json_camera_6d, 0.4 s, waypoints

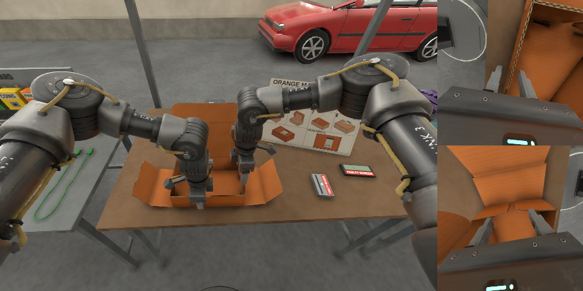R 84 97 656, 0 70 72, 8 71 -70, 76. L -62 189 616, 0 71 70, -2 -70 71, 34. Base. Camera 618, 0 -72 -70
{"right": {"position": [0.084, 0.097, 0.656], "rotation": [0.996, -0.061, 0.059, 0.085, 0.713, -0.696], "gripper": 0.076}, "left": {"position": [-0.062, 0.189, 0.616], "rotation": [-1.000, 0.018, -0.014, -0.023, -0.702, 0.712], "gripper": 0.034}, "base": [0.000, 0.000, 0.000]}

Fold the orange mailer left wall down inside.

{"right": {"position": [0.084, 0.103, 0.665], "rotation": [0.996, -0.058, 0.069, 0.090, 0.695, -0.713], "gripper": 0.077}, "left": {"position": [-0.082, 0.139, 0.581], "rotation": [-0.975, -0.171, 0.145, 0.224, -0.707, 0.670], "gripper": 0.024}, "base": [0.000, 0.000, 0.000]}
